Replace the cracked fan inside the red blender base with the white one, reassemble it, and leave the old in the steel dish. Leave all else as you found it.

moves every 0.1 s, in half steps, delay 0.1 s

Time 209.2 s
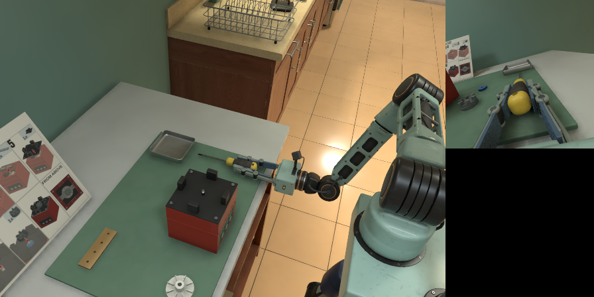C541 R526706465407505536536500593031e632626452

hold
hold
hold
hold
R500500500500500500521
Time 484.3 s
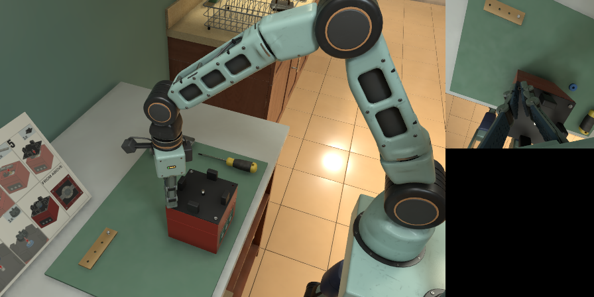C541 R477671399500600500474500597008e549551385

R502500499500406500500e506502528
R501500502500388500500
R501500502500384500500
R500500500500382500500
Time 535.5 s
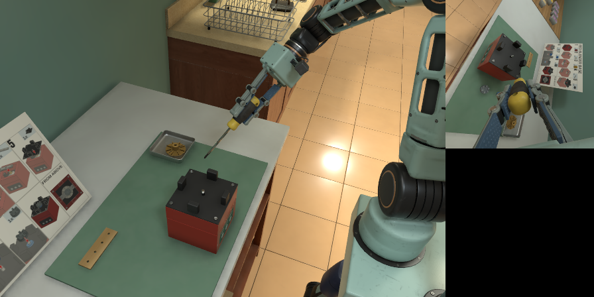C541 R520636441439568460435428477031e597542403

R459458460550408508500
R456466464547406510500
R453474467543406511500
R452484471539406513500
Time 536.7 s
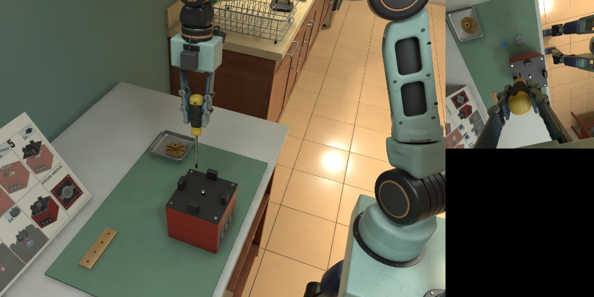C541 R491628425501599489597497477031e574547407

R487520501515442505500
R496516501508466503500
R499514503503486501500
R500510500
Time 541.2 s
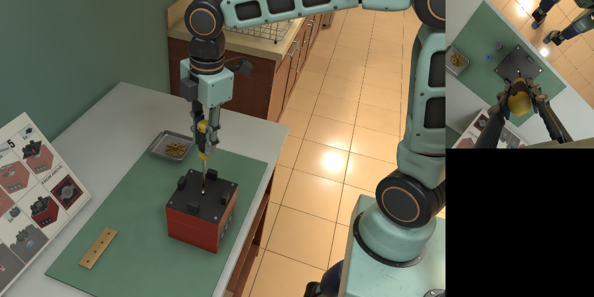C541 R498630404499600500569501428031e580538383

R527506438499396498500
R527510438499396498500
R523516448500416500500
R517518461500442500500
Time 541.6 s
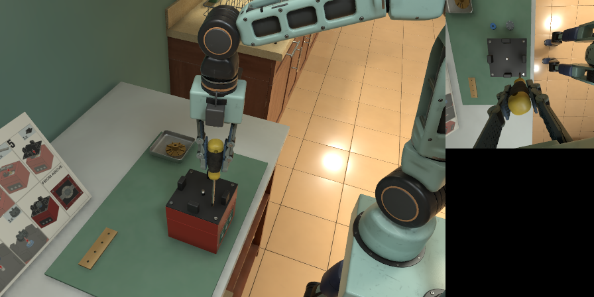C541 R503631390499600500600501496031e586536375

R509516479499470498500
R503512492499490498500
R499506498
hold
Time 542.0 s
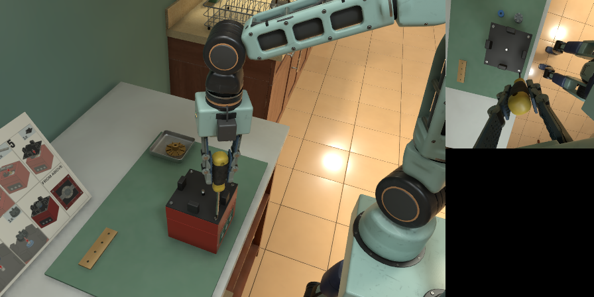C541 R505635386500600500599500516031e587536373

hold
R499502503
R497504510
R496506512500512500500
R498508507500542500500
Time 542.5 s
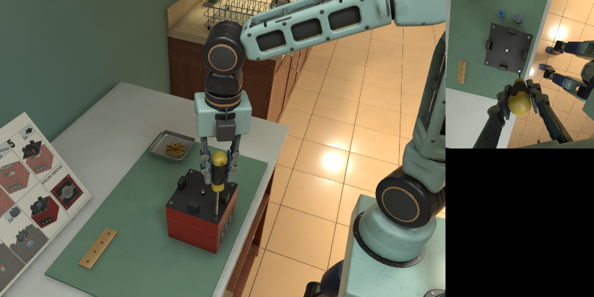C541 R505635388500600500599500514031e587536374

R501508502500568500500
R501508502500576500500
R501508502500578500500
R501510502500578500500
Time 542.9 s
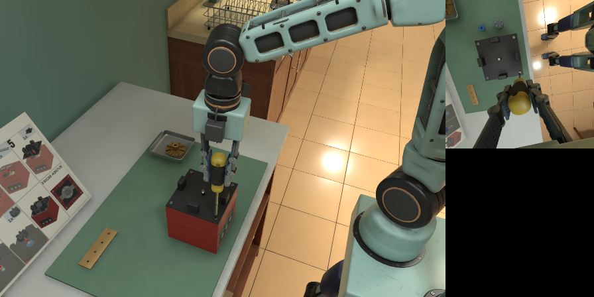C541 R505637388500600500594500466031e586536374

R500510500500578500500
R500508500500578500500
R500508500500578500500
R500506500500578500500
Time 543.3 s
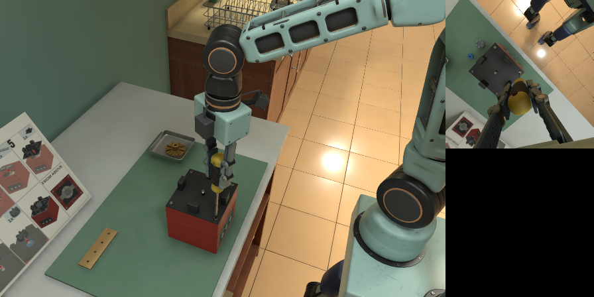C541 R505637388500600500558500419031e586536374

R501508502500576500500
R501508502500578500500
R500508500500580500500
R500508500500580500500
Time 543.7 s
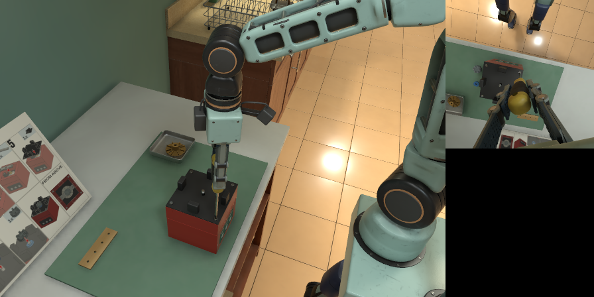C541 R505637388500600500503500400031e586536374

R500508500500570500500
R500508500500550500500
R498500501500492500500
hold
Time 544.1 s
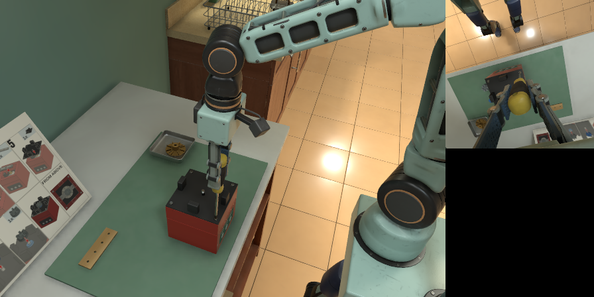C541 R505637388500600500464500407031e586536374

hold
hold
hold
R500492500
R498482501
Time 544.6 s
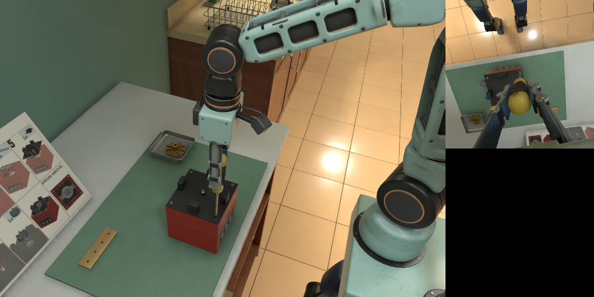C541 R505637388500600500473500404031e586536374

R494470502
R481460505
R443456518
R410460529500498500500
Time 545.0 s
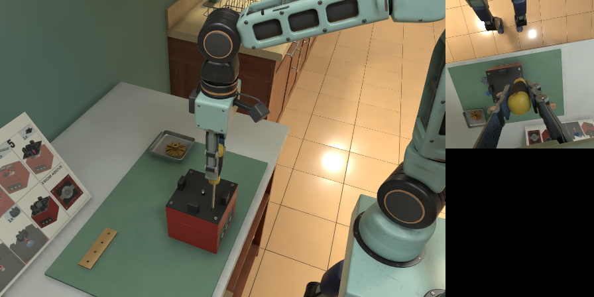C541 R501630389500600500473500404031e586536374

R412482528500486500500
R438500518500468500500
R461506511501436502500
R473508508501406502500
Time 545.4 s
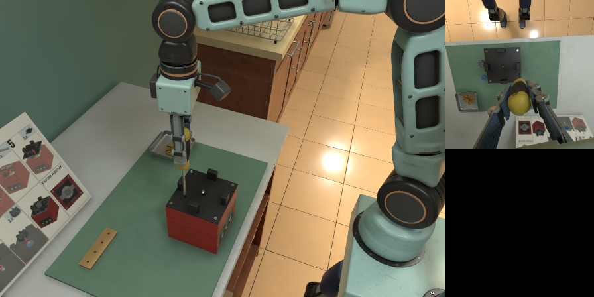C541 R485626395501600500491500400031e571541385

R479512506501392502500
R479512506501390502500e485514534
R481514507501390502500
R485518506500390500500
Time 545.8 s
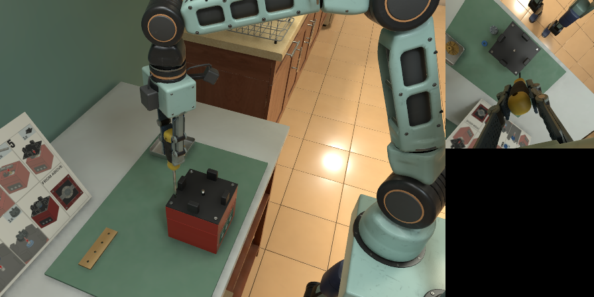C541 R480629396500600501566500425031e567544391

R488520502500390500500
R490522502500394500500
R494518502500416500500
R498512501501442502500
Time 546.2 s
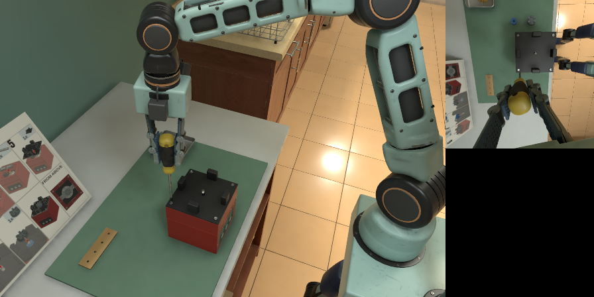C541 R477633397500600500600500496031e564547398

R500506500501470502500
hold
hold
hold
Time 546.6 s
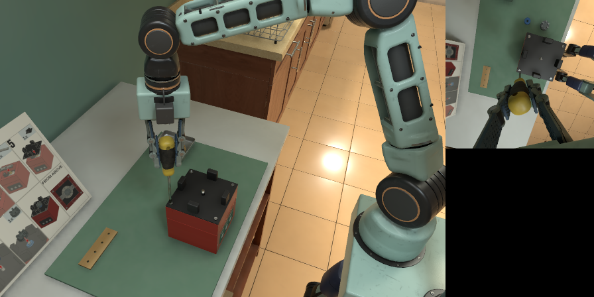C541 R477635397499600500599501515031e564548400

hold
R502502506
R502506510500506500500
R501510508499532498500
R501510502499562498500
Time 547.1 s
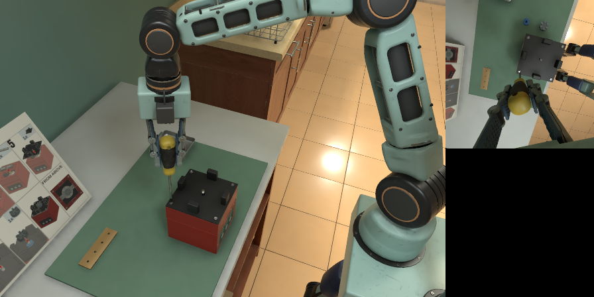C541 R477635398499600500599501513031e564548400

R500508500500576500500
R500508500500578500500
R500510500500578500500
R500508500499576498500
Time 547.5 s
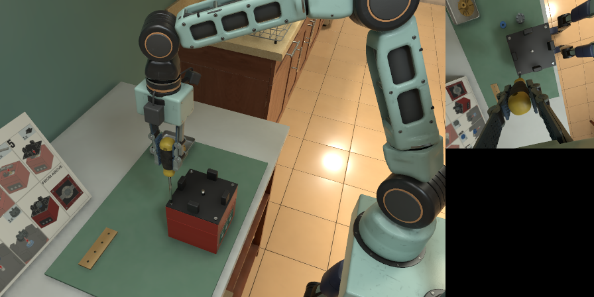C541 R477637399499600500589501455032e563547397

R500506500499578498500
R500508500499578498500
R500508500499576498500
R501508502499576498500
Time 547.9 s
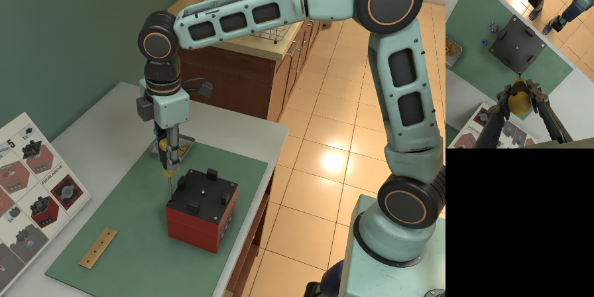C541 R477637399500600500549501413031e562546393

R503510501499578498500
R503510501499578498500
R503510501499578498500
R502510499499578498500
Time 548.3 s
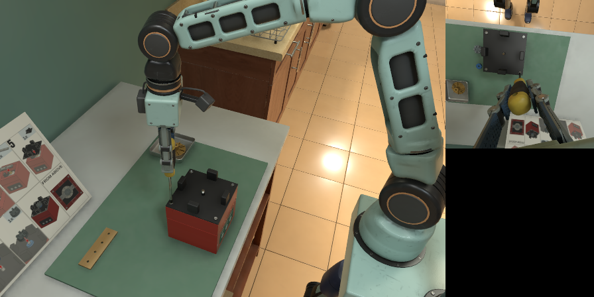C541 R477637399499600500492500400031e562545390

R502510499499578498500
R502510499499574498500
R501510502499558498500
R498500501500482500500
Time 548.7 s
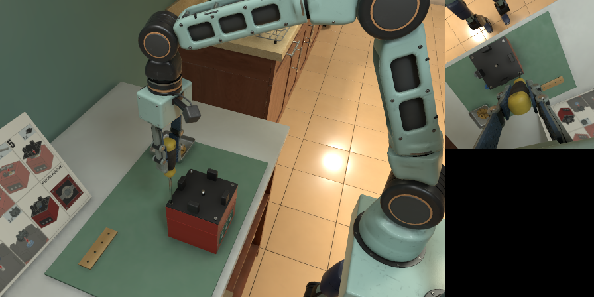C541 R478637399499600500441500419031e562545387

hold
hold
hold
hold
R500500500500504500500
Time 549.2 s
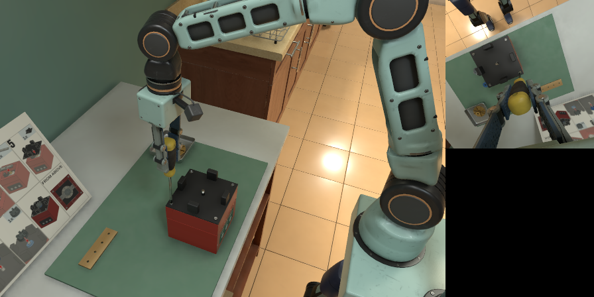C541 R478637399499600500452500413031e562545387

R500500500500506500500
R500492500500504500500
R500484500502500499500
R507480502502482499500
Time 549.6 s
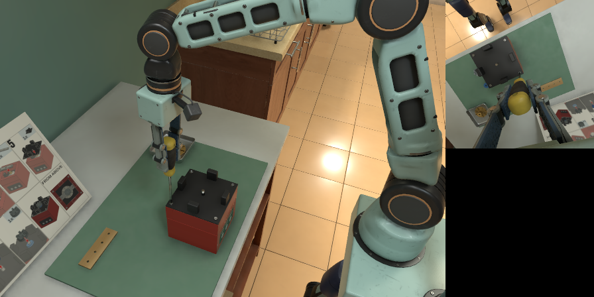C541 R477636399499600500449500414031e562545387

R517478506500458500500
R534478515500432500500
R551478521499410498500
R558484522499400498500
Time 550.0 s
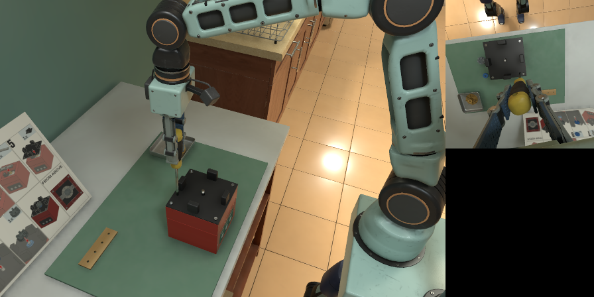C541 R483632401499600500486500401031e566543386

R559490524502398499500
R561494524502398499500
R561496524501398497500
R561502524501398497500
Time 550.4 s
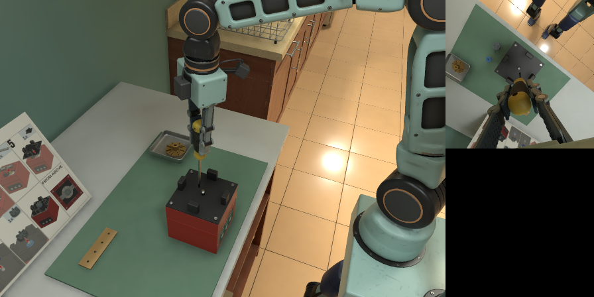C541 R496629406499600501559501419031e578539383

R561506524499398498500
R561508524499398498500
R556512523502402499500
R544516519502424499500
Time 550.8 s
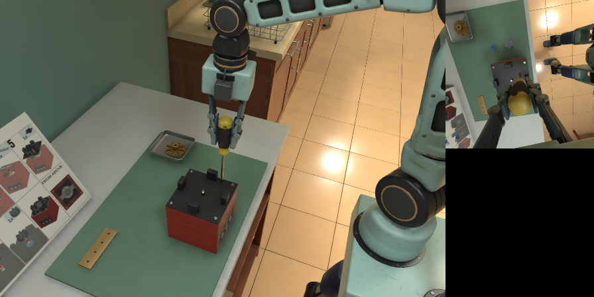C541 R509631411500600500598500482031e586536378

R530518512500448500500
R516514507499472498500
R508510503
hold
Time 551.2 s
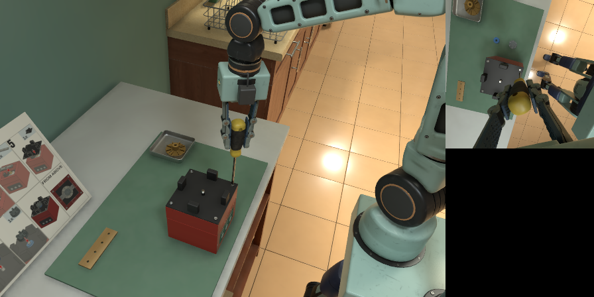C541 R515634414500600500599500516031e589536375

hold
hold
R500502504
R500506511
R498508511501518502500
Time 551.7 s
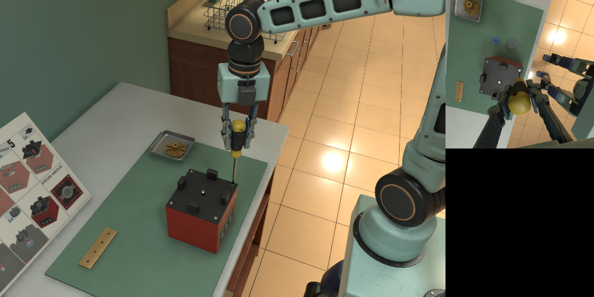C541 R515635414500600500599500516031e589536375

R500508506501550502500
R502508499500570500500
R500508500500576500500
R499508503500578500500
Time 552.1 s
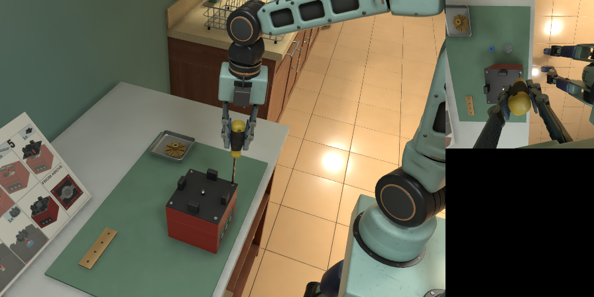C541 R516637415500600500599501484031e588536376

R499510503500578500500
R501508502502576499500
R500508500502578499500
R501508502501578502500
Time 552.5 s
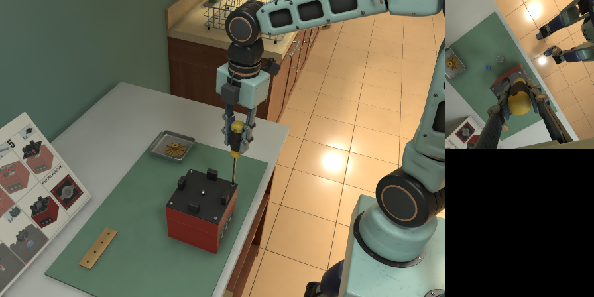C541 R515637416500600500573500432031e588536377

R501508502501578502500
R501508502500578500500
R500508500502578499500
R500508500502578499500
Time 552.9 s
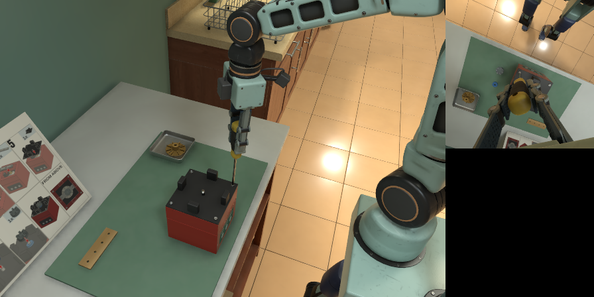C541 R516637416500600500522500402031e588536376

R503510501500576500500
R501510502500576500500
R500508500500578500500
R500508500502578499500
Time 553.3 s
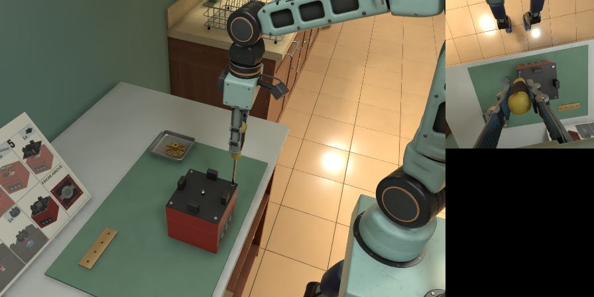C541 R516637416500600500471500404031e588536376

R502508499500578500500
R502508499500578500500
R500508500500578500500
R500508500500562500500
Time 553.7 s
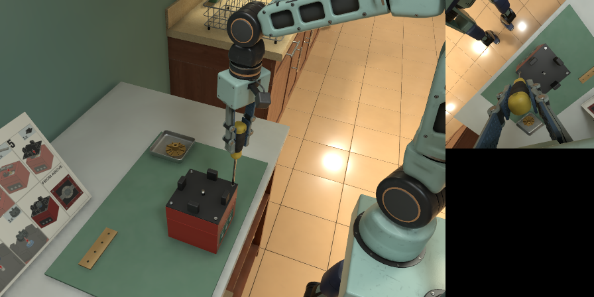C541 R516637415500600501418500443031e588536376

R500508500500536500500
R500508500500516500500
R498500501500492500500
hold
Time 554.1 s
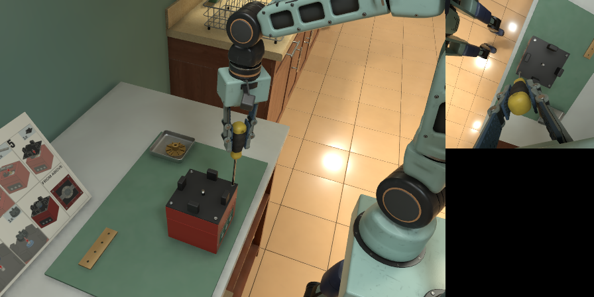C541 R516637415500600501405500470031e588536376

hold
hold
hold
R494492517500512500500
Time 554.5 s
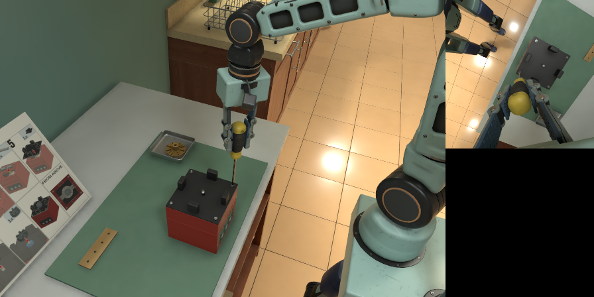C541 R516637415500600501406500465031e588536376

R485488538498526501500
R476510576494542507500
R473538607490554513500
R481558628482560520500
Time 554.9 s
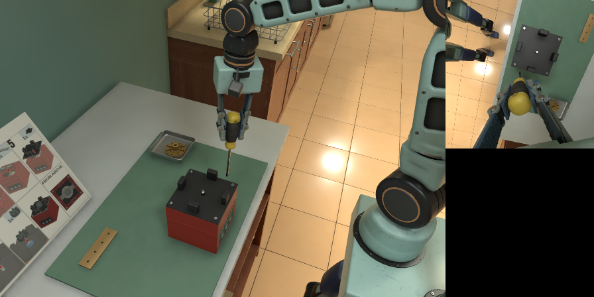C541 R512638427497600497401497489031e584537381

R491566632477560530500
R508570630476562537500
R522576629472564543500
R537580623468568551500e552546613
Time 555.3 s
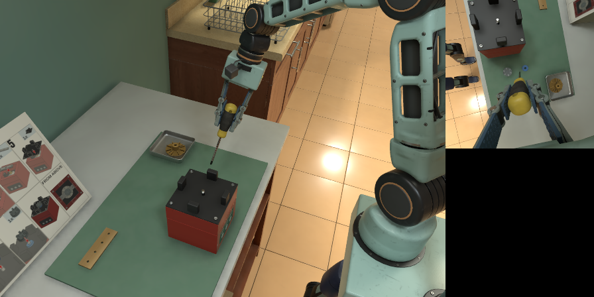C541 R511653455471595486410478537031e578543401

R551582609467572558500
R560580582467574564500
R559580552469574568500
R550580519471570569500
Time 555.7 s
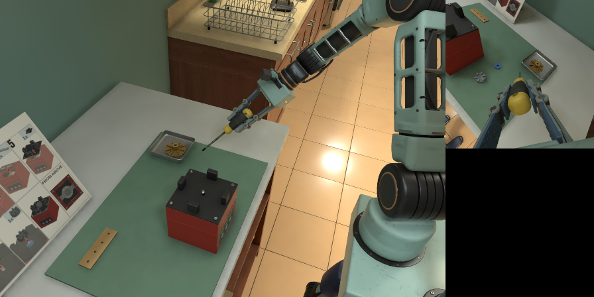C541 R522671476427568492457463582031e595556426

R539576491474562570500e647638584
R517572472476554565500e586652578
R497574458478548560500e528666577
R486576454480542553500e488682569
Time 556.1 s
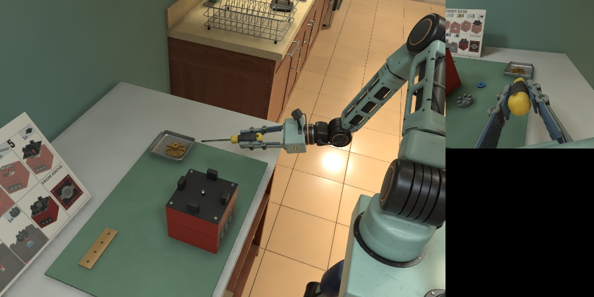C541 R528688473405524522515474595031e623584445

R485570461476528537500e495650543
R485558472470512522500e507604517
R490536485478502511500
R495520493
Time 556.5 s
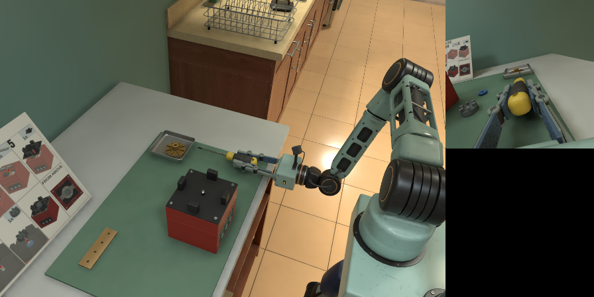C541 R525702466407505536536498593031e623617455

R499508498
hold
hold
hold
R500502500
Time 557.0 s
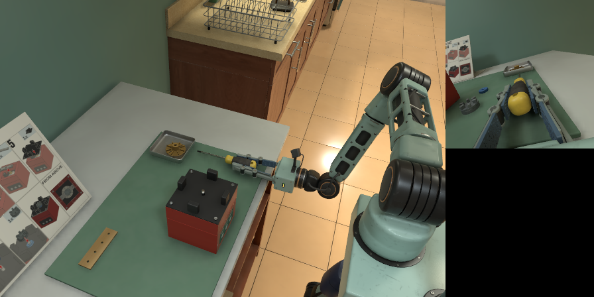C541 R525704465407506536536500593031e622620455

R500506500
R500508500
R500508500
R500506500
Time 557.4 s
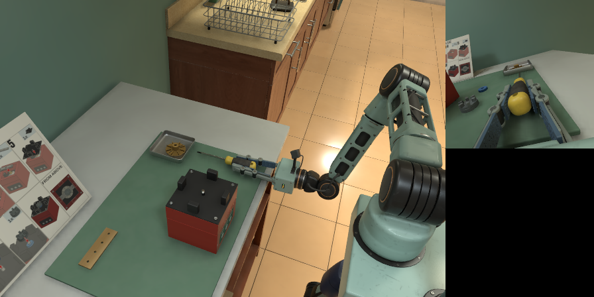C541 R525705465407506536536500593031e622621456

R500506500
R500506500
R500506500
R500500500
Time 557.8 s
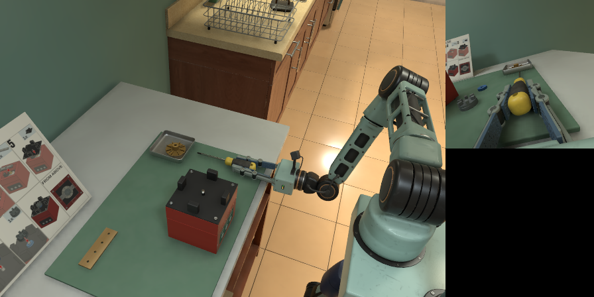C541 R525706465407505536536500593031e622622456

hold
hold
hold
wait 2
R500500500500500500521
